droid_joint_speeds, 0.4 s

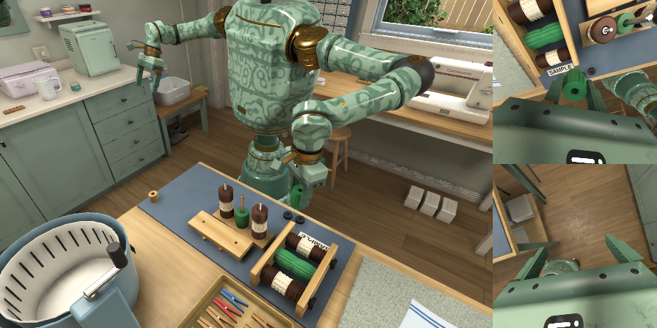R joints 57 65 -49 131 96 -105 -100, 434 -270 220, 43 8 -90, 19 -98 0, 110. L joints 67 94 -71 107 119 -98 -150, 338 518 171, 0 0 -100, -23 -97 0, 40. Torso joints 416. Base. Camera 728 828 650, -46 -64 -62, -81 59 0

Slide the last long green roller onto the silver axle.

[-0.01, 0.00, 0.00, 0.00, -0.01, 0.01, 0.00, 0.00, 0.35, -0.50, -0.01, -0.01, 0.19, -0.55, 0.11, 0.72, 0.003, 0.000, 0.000, 0.000]
